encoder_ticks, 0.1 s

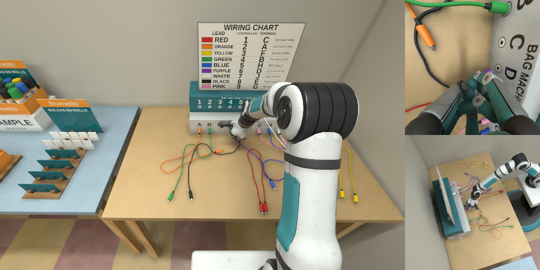R joints 1 31 101 15 29 40, 688 23 878, 34 12 -93, 59 -80 11, 14, tips 0 24 105, 8 -4 146, 3 10 146, 5 -9 126, 23 9 80. Torso joints 608. Base. Head 0 45. Camera 24 187 1557, 71 0 -71, 0 -100 0
2057,2403,3198,2218,2372,2500,14,0,24,105,8,-4,146,3,10,146,5,-9,126,23,9,80,608,0,0,2048,2049,2560

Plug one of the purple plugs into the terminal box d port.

2049,2405,3194,2192,2368,2558,19,0,27,99,6,0,145,4,5,144,11,-16,114,20,7,92,608,0,0,2048,2048,2560
